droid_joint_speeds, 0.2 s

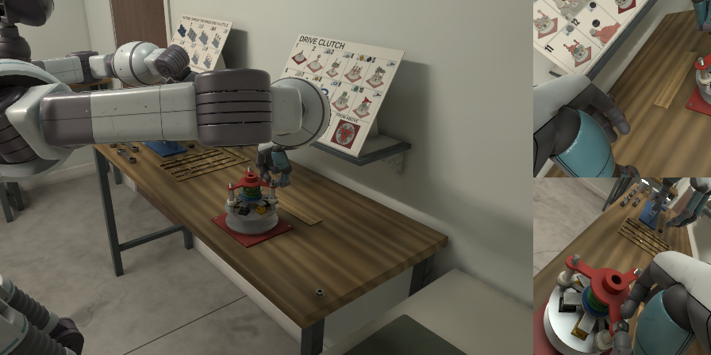R joints -45 119 53 103 134 -54 -70, 637 -276 147, 0 0 -100, 0 100 0, 10, tips 24 34 134, 27 74 135, 9 54 93. L joints 101 47 -76 123 62 -72 45, 641 50 206, 0 1 -100, -85 52 0, 44, tips 22 -26 153, 33 -90 155, 9 -90 155. Torso joints 491. Base. Camera -63 -1185 702, 54 73 -42, 80 -60 0

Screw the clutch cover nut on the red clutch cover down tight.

[0.00, 0.00, 0.00, 0.00, 0.00, 0.00, 0.00, 0.93, 0.000, 0.000, 0.000, 0.002, -0.016, 0.000, 0.000, 0.000, 0.000, 0.00, 0.00, 0.00, 0.00, 0.00, 0.00, 0.00, 0.63, 0.000, 0.000, 0.000, 0.000, 0.000, 0.000, 0.000, 0.000, 0.000, 0.000, 0.000, 0.000, 0.00]
